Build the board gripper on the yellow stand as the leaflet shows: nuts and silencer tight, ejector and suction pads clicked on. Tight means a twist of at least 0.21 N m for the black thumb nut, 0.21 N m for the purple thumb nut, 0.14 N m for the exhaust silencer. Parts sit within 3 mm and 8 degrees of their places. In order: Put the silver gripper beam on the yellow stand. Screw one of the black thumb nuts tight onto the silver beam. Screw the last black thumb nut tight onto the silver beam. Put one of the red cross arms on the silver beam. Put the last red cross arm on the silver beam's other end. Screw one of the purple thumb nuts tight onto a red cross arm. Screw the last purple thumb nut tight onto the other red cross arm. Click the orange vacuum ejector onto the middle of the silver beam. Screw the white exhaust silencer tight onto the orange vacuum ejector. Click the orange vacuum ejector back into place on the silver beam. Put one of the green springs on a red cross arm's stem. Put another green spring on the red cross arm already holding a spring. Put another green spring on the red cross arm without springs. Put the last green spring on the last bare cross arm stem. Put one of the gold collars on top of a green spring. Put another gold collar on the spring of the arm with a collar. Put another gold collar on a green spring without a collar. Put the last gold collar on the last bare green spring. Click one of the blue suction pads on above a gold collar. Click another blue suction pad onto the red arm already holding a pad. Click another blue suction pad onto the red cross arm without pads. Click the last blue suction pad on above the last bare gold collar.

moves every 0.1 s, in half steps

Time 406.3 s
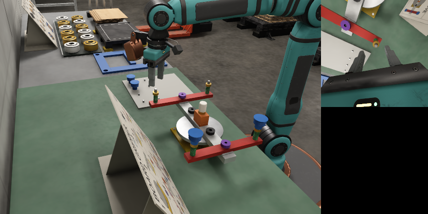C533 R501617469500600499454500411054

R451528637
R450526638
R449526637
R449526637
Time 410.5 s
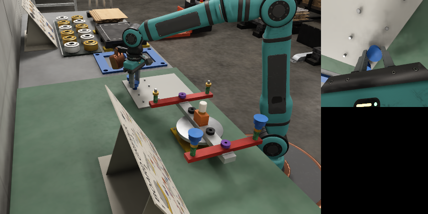C533 R477655531500600500454500411035

R505470497
R516444492
R530424484
R560420467500498500500
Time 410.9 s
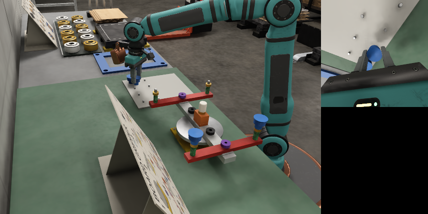C533 R480646529500600500454500411035

R587428451
R606438439500498500500
R614442433500498500500
R616444433500496500500
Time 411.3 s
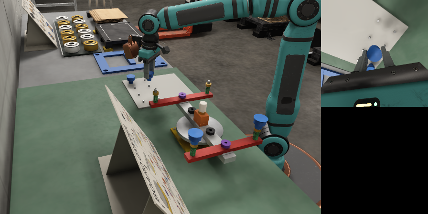C533 R496636520500600500455500411035

R616444433
R617444434
R617444434499498498500
R616444433
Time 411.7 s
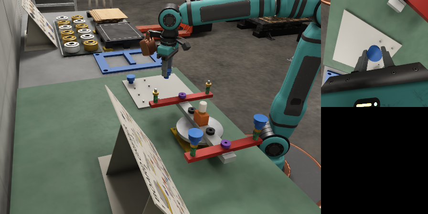C533 R512629510500600501456500410035

R616444433499496498500
R617444433
R617444434
R616444433498498501500
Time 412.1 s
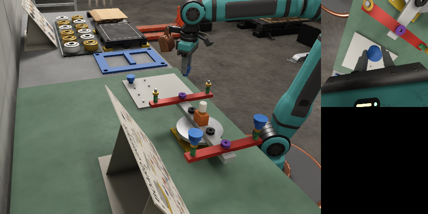C533 R532619498500600501458501409035

R615448434
R609458439497498499500
R597476447499498498500
R567500463499498498500
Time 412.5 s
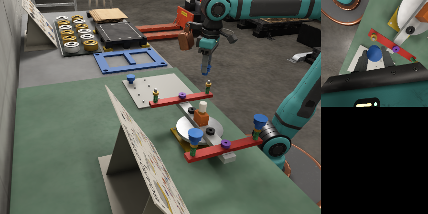C533 R547613490500600500459500409035

R537516479
R514518492
hold
R503504501500500500504
